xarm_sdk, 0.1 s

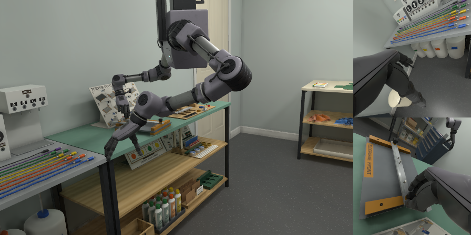R 316 -450 74, -1 0 -100, -24 97 0, 25, tips 15 26 124, 22 66 125, 5 66 125, -11 40 66, -27 37 60. L 320 390 133, 0 0 -100, -100 0 0, 96, tips 15 12 123, 26 -105 124, 5 -106 125, -16 -106 122, -40 -102 103. Base. Camera 284 1428 541, -16 -95 -26, -98 17 -4
right.set_servo_cartesian([315.7, -450.4, 73.9, 180.0, -0.4, -166.0])
right.set_gripper_position(217)
right.move_thumb(14.7, 26.4, 124.5)
right.move_index(22.2, 66.1, 125.0)
right.move_middle(5.0, 65.7, 124.8)
right.move_ring(-11.3, 39.8, 65.9)
right.move_little(-27.0, 37.4, 59.5)
left.set_servo_cartesian([320.5, 389.6, 133.1, -180.0, 0.0, -90.0])
left.set_gripper_position(850)
left.move_thumb(15.0, 12.0, 123.1)
left.move_index(25.9, -105.4, 124.4)
left.move_middle(5.0, -106.2, 125.3)
left.move_ring(-16.1, -106.3, 121.7)
left.move_little(-39.7, -102.0, 103.2)
base.move(0.0, 0.0, 0.0)

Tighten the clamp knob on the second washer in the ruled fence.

right.set_servo_cartesian([315.6, -449.8, 74.0, 180.0, -0.4, -172.1])
right.set_gripper_position(199)
right.move_thumb(14.8, 27.5, 124.3)
right.move_index(22.4, 64.2, 125.0)
right.move_middle(5.0, 63.9, 124.8)
right.move_ring(-11.3, 39.8, 66.0)
right.move_little(-27.3, 37.3, 59.0)
left.set_servo_cartesian([320.4, 389.7, 133.4, -180.0, 0.0, -90.0])
base.move(-0.1, -0.2, 0.0)
